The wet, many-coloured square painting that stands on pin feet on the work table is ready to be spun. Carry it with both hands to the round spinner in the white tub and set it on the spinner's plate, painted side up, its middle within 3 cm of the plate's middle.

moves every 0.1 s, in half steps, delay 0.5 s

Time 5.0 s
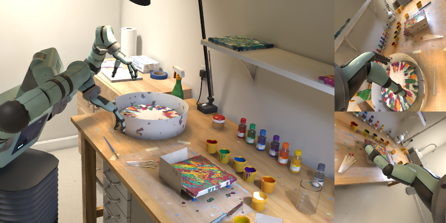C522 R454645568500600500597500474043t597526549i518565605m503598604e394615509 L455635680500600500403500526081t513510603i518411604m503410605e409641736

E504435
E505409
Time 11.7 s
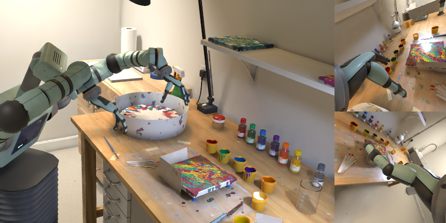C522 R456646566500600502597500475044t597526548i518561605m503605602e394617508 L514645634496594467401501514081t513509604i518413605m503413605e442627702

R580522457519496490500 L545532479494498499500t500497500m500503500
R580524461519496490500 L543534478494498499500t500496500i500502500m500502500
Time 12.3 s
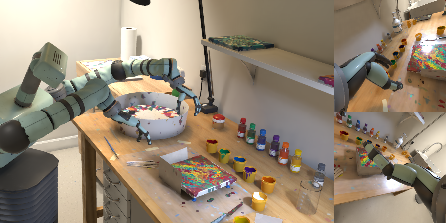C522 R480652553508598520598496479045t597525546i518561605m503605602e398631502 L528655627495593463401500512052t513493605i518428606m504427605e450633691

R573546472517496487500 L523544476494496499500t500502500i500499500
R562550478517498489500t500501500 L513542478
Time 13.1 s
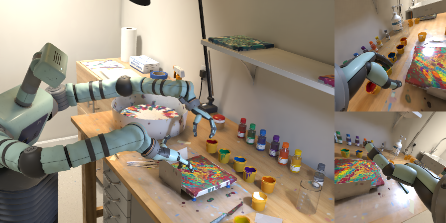C522 R513670538518587546598488484045t597525545i518561605m503605602e411652507 L543674616495590456400500510047t513490605i518431606m504431605e457645674

R501526513502500498500t501500499 L492516488
R498512508 L493506494
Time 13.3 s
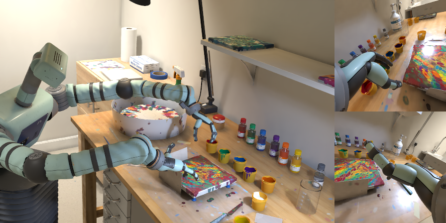C522 R516676537520585549598486484045t597525544i518561605m503605602e412656507 L543678614495589455400500510047t513490605i518431606m504431605e457646673

R495500503t501499499
Rt501499499
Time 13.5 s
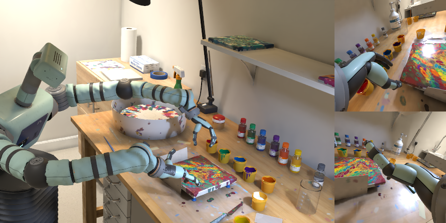C522 R517681538521584550598485484045t597526544i518561605m503605602e412660508 L543681612495589455400500510047t513491605i518431606m504431605e457647673

Rt501499499
hold
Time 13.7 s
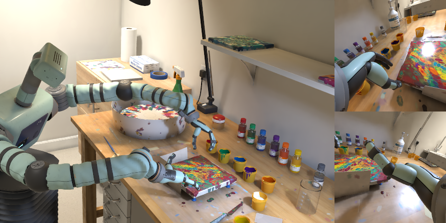C522 R517685540521583551598484485045t597526544i518561605m503605602e412662508 L543684610495589455400500510047t513491605i518431606m504431605e458648673

Rt500499499
R495496503
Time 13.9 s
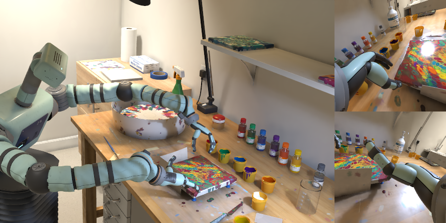C522 R518687540522583552597484484045t598526544i518561605m503605602e412662508 L542685610495589455400500510047t513491605i518431606m504431605e458648673

R495496505
Rt500501500
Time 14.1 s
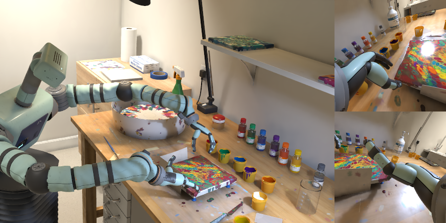C522 R517687540522583552597484484046t599524542i518561605m503605602e412662508 L542685610495589455400500510047t513491605i518431606m504431605e458649673

hold
Rt500502500
hold
R497506504 L494506501
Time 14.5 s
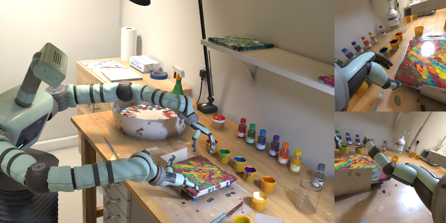C522 R517687540522583552597484484047t599524542i518561605m503605602e412662508 L542685610495589455400500510047t513491605i518431606m504431605e458649673

R499526506t500500499 L495526497500498500500
R500538508 L495538495
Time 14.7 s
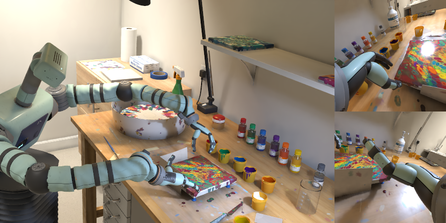C522 R517687541522583552597484484046t599525542i518561605m503605602e412662508 L542685610495589455400500510047t513491605i518431606m504431605e458649673

R502540509 L495540493
R500532512500498500500t500501500 L494534491
R497526514t500501500 L494526489
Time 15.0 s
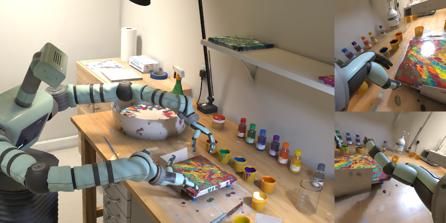C522 R517687541522583552597484484045t599526542i518561605m503605602e412663508 L542685610495589455400500510047t513491605i518431606m504431605e458649673

R497516514 L494516489
R499508514t500500499 L493508486
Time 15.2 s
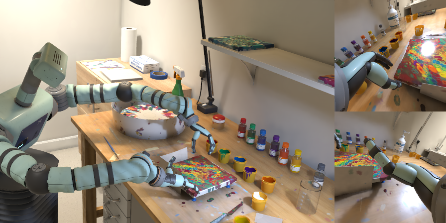C522 R518691541522583552598484484045t599526541i518561605m503605602e412665509 L542689609496589455400500509047t513491605i518431606m504431605e458651673

R499500514 L493500486
R498494512 L494496491
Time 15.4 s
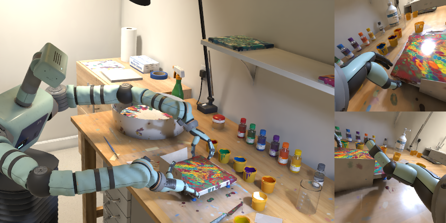C522 R518696542521583552598484485045t599526541i518561605m503605602e413667509 L542694608496589455400499509047t513491605i518431606m504431605e458653672

R498488508t500501500 L495490493498500500500m500499500
R499482504t500501500 L499482496
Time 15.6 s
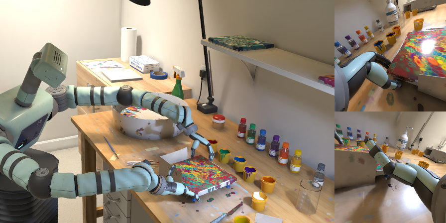C522 R518698544521583552598484485044t599526541i518561605m503605602e413668510 L542696607496589455400500509047t513491605i518431606m504431605e458654671

R502470502i501500500m501500499 L500470500
R502456500t500500499m501501499 L500456500
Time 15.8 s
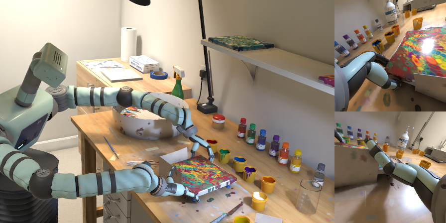C522 R519699545521583552598484485044t599527541i518561605m503605602e414669511 L542697606496589455400500509047t513491605i518431606m504431605e458654670

R500442502m502501499 L500440500
R500428502 L498430500
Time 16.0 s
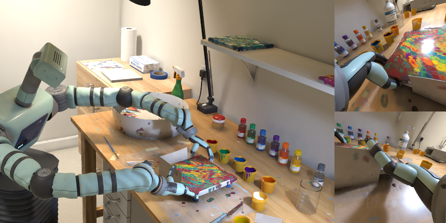C522 R519699546521583552598484485044t599526540i518561605m503605602e414669511 L542697605496589455400500509047t513491605i518431606m504431605e458654669

R498424502t500501500m502500501 L496424499
R496424501i499501500m501499501 L494424501
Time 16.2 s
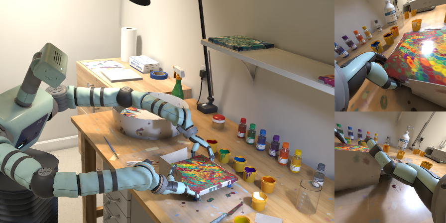C522 R520697546521583552598485485043t599527540i517561605m503605602e415667512 L542696604496589455400500509048t512491605i517430606m504430605e458654668

R496434501 L494434501i501501499
R495450503t500500499m500497501 L494448501
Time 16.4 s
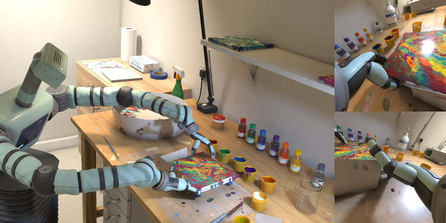C522 R520692546521583552598484485043t599527540i518561605m503606601e415664512 L543690604496589455400500509048t512491605i517430606m504430605e458651667

R495468503i499502500m499497501 L494468501
R498484502t500499500i500502500m499497501 L494484501t501500499
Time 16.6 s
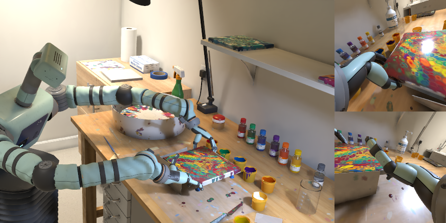C522 R521684546521583552598484485044t599527539i518560605m504606601e416659513 L543683604496589455400500509048t512491605i517430606m504430605e458648665

Rt500500501i501502500
Lt502500500i500500501
